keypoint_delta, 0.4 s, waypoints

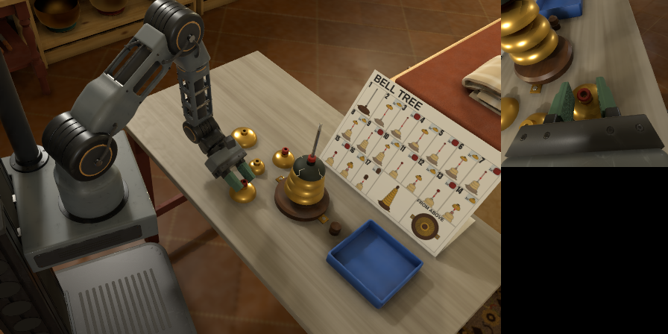R 57 948 801, 66 42 -62, -68 -1 -73, 36. Base. Camera 1734, 6 74 67, 100 -8 0

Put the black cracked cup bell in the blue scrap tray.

R542390525496509504504509509 B500500500
